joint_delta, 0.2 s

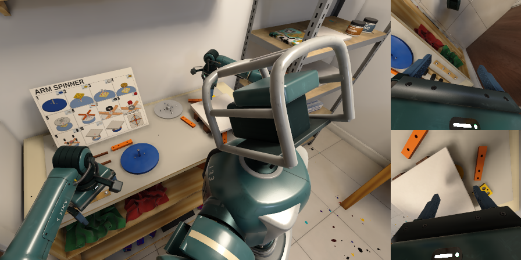R joints 76 81 -68 86 -92 98 -42, 412 -531 123, 0 0 -100, 72 -69 0, 80. L joints 115 55 -100 117 -73 93 -117, 388 221 187, 0 0 -100, -4 100 0, 110. Torso joints 343. Base. Camera 41 331 771, 31 -63 -71, -87 -49 5

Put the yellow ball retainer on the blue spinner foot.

R489492501433489485609500 L500500500500500500501500
